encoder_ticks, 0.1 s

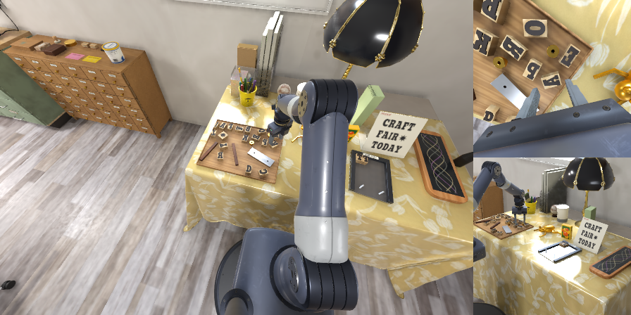R joints -14 60 64 0 56 -34, 609 134 65, 0 0 -100, 75 -67 0, 54. Torso joints 498. Base. Camera 10 173 751, 54 15 -83, 26 -96 0
1892,2730,2773,2046,2686,1656,54,498,0,0,2048

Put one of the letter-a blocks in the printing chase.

1893,2739,2769,2051,2681,1656,54,498,0,0,2048
